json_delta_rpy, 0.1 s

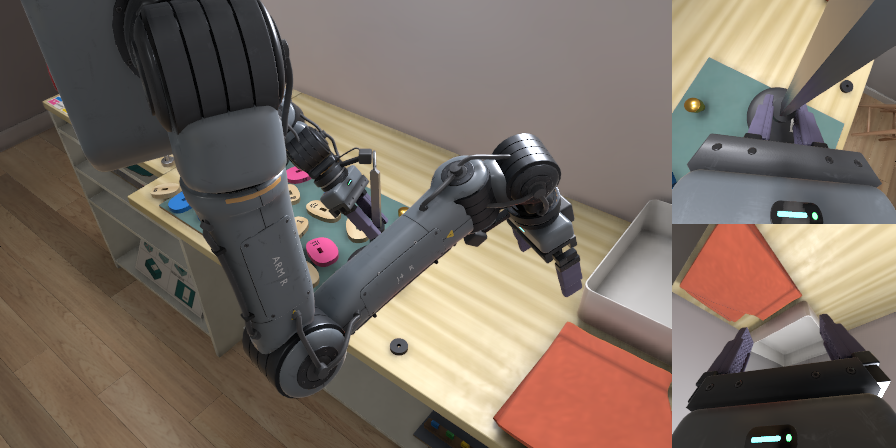R 469 -215 287, 34 0 -94, 0 100 0, 94. L 344 136 133, 45 -48 -75, -73 -69 0, 30. Base. Camera -22 -716 948, 24 72 -65, 93 -37 -7

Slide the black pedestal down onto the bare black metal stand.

{"left": {"position": {"x": 0.3, "y": -0.3, "z": -15.2}, "grip": 0.00}}
